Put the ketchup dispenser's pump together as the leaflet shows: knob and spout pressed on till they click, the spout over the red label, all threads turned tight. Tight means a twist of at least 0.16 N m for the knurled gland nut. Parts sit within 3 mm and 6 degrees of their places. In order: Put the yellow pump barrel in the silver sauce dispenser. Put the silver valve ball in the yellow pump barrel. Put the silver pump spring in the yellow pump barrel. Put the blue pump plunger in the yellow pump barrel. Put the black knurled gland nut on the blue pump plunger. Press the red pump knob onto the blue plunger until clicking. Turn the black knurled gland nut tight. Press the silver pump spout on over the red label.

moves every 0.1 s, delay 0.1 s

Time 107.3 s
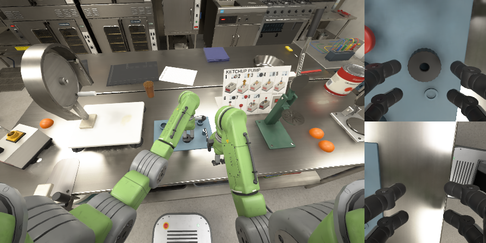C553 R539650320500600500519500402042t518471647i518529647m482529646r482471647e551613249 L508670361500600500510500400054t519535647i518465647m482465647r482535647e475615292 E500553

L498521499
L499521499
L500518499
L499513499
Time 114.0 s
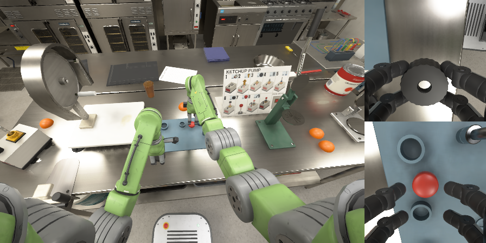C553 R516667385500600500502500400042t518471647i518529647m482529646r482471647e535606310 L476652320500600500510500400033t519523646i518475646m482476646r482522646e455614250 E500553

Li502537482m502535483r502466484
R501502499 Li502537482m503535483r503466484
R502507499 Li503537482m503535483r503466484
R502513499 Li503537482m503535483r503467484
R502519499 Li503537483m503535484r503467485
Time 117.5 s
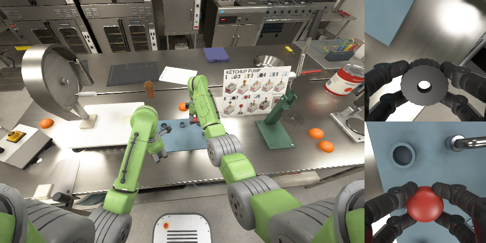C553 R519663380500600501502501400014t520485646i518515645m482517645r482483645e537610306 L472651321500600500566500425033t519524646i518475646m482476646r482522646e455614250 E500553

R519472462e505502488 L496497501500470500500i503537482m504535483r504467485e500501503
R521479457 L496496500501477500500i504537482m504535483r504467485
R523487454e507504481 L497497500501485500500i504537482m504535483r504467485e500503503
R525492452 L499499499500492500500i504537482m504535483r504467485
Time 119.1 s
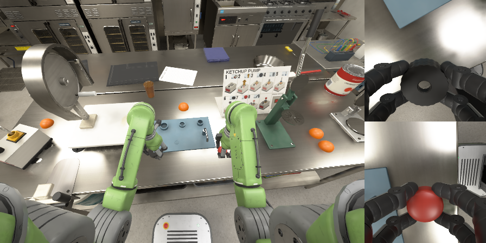C553 R548650326500600500502500400014t520485646i518515645m482517646r482483646e551615254 L470649323500600500592500461033t519524646i518475646m482476646r482522646e454612252 E500553

Ri502478490m502477488r502525489 Li504537482m504535483r504467485
Ri502478490m502477488r502525489 L500499498500499500500i504537482m504535483r504467485
R500499498i502478490m502476488r502525489 Li504537482m504535483r504467485
Ri502478490m502476488r502525489e500495497 Li504537482m504535483r504467485e500501500
Ri502478490m502476488r502525489 Li504537482m504535483r504467485
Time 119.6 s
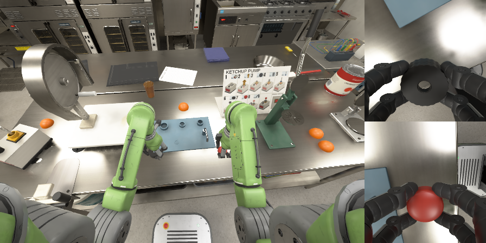C553 R548649325500600500502500400014t520485646i518515646m482517646r482483646e551615254 L470649323500600500593500462033t519524646i518475646m482476646r482522646e454612252 E500553

Ri502478490m502476488r502525489 Li504537482m504535483r504467486
Ri502478490m502476488r502525489 Li504537482m504535483r504467486
Ri502478490m502476488r502525489 Li504537482m504535483r504467485
Ri502478490m502476488r502525489 Li504537482m504535483r504467485 B500503501
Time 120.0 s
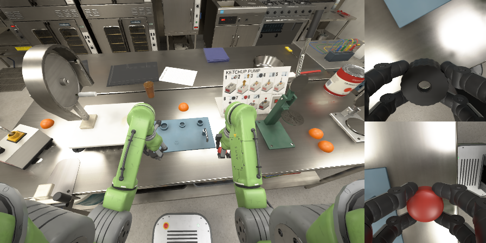C553 R548650325500600500502500400014t520485646i518515645m482517646r482483646e551614253 L470650323500600500593500462033t519524646i518475646m482476646r482522646e454613252 E500553

Ri502478491m502476488r502525489 Li504537482m504535483r504467485 B501508502
Ri502478491m502476488r502525489 Li504537482m504535483r504467485 B501514503
R496499499i502478491m502476488r502525489 Li504537482m504535483r504467485 B501521505
Ri502478491m502476488r502525489 Li504537482m504535483r504467485 B501527507
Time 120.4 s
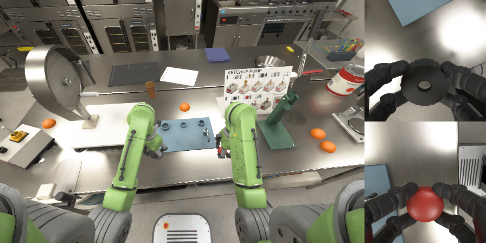C553 R547650325500600500502500400014t520485646i518515645m482517646r482483646e549614253 L469650323500600500593500462033t519524646i518475646m482476646r482522646e453613252 E499553

Ri502478491m502476488r502525489 Li504537482m504535483r504467485 B501532508
Ri502478491m502476488r502525489 Li504537482m504535483r504467485 B501537509
Ri503478491m502476488r502525489 Li504537482m504535483r504467485 B501542510
Ri503478491m502476488r503525489 Li504537482m504535483r504467485 B501547511
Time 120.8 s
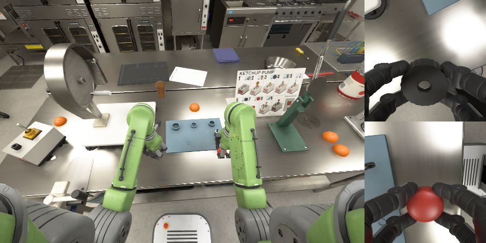C553 R547650325500600500502500400014t520485646i518515645m482517646r482483646e551614253 L470650323500600500593500462033t519524646i518475646m482476646r482522646e454613252 E500553

Rt498516493i503478491m503476488r503525489 Li504537482m504535483r504467485 B502551512
Ri503478491m503476488r503525489 Li504537482m504535483r504467485 B502554513
Ri503478491m503476488r503525489 Li504537482m504535483r504467485 B502557514
Ri503478491m503476488r503525489 Li504537482m504535483r504467485 B501560514
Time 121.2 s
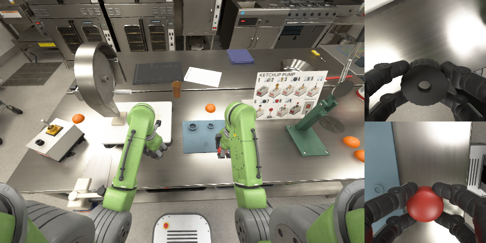C553 R547650325500600500502500400014t519485646i518515645m482517646r482483646e550614253 L470650323500600500593500462033t519524646i518475646m482476646r482522646e454613252 E499553

Rt498516492i503478491m503476488r503525489 Li504537482m504535483r504467485 B502562515
Ri503478491m503476488r503525489 Li504537482m504535483r505467485 B502564516
Ri503478491m503476488r503525489 Li504537482m504535483r505467485 B502565516
Ri503478491m503476487r503524489 Li504537482m504535483r505467485 B501566516
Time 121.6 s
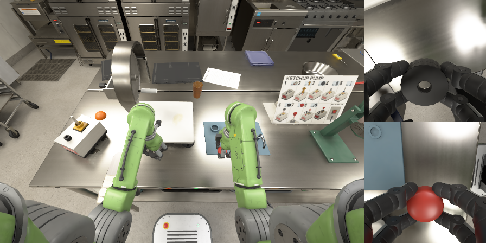C553 R548650325500600500502500400014t519485646i518515645m482517646r482483646e551614253 L470650323500600500593500462033t519524646i518475646m482476646r482522646e454613252 E500553

Ri503479491m503476487r503524489 Li504537482m504535483r505467485 B501566516
Ri503479491m503476487r503525489 Li504537482m504535483r505467485 B502565515
Ri503479491m503476487r503525489 Li504537482m504535483r505467485 B502563515
R501500499i503479491m503476487r503524489 Li504537482m505535483r505467485 B502561515
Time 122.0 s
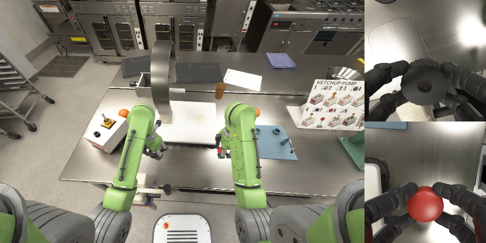C553 R548650325500600500502500400014t519485646i518515645m482517645r482483645e551614253 L470650323500600500593500462033t519524646i518475646m482476646r482522646e455613252 E500553

Ri503479492m503476488r503524490 Li504537482m505535483r505467485 B502560515
Ri503479492m503476488r503524490 Li504537482m505535483r505467485 B502557514
Ri503479491m503476487r503524489 Li505537482m505535483r505467485 B501553513
Ri503478491m503475488r503524489 Li505537482m505535483r505467485 B501549512
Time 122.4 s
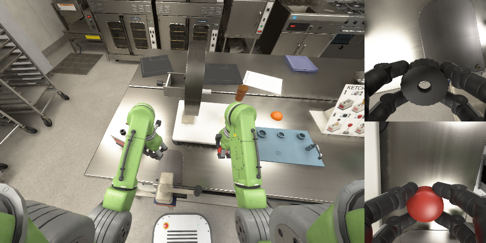C553 R548650325500600500502500400014t519485646i518515646m482517645r482483645e552614253 L470650323500600500593500462033t519524646i518475646m482476646r482522646e455613252 E500553

Ri503479491m503475487r503524489 Li505537482m505535483r505467485 B501545510
Ri503479491m503475487r503524489 Li505537482m505535483r505467485 B501541509
Ri503479491m503475487r503524489 Li505537482m505535483r505467485 B501535509
Ri503479491m503475487r503524489 Li505537482m505535483r505467485 B501530508
